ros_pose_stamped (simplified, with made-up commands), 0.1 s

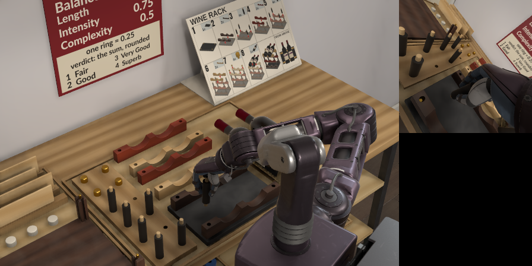R 439 -267 115, 1 0 -100, 99 13 1, 14, tips 13 25 104, 20 51 105, 5 52 105, -8 35 48, -18 34 44. Base. Camera -291 673 1209, 50 -62 -61, -78 -62 -1
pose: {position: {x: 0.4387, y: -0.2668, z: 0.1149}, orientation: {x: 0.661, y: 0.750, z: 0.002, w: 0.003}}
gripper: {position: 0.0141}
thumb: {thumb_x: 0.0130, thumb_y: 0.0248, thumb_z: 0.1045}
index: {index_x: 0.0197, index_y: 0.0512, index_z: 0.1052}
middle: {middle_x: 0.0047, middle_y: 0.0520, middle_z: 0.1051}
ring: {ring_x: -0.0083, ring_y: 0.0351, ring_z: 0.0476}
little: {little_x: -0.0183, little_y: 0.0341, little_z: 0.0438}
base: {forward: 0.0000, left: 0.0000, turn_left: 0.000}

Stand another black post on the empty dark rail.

pose: {position: {x: 0.4096, y: -0.3180, z: 0.1255}, orientation: {x: 0.699, y: 0.715, z: 0.002, w: 0.002}}
gripper: {position: 0.0005}
thumb: {thumb_x: 0.0140, thumb_y: 0.0398, thumb_z: 0.0995}
index: {index_x: 0.0187, index_y: 0.0442, index_z: 0.1032}
middle: {middle_x: 0.0046, middle_y: 0.0451, middle_z: 0.1024}
ring: {ring_x: -0.0083, ring_y: 0.0352, ring_z: 0.0470}
little: {little_x: -0.0180, little_y: 0.0344, little_z: 0.0436}
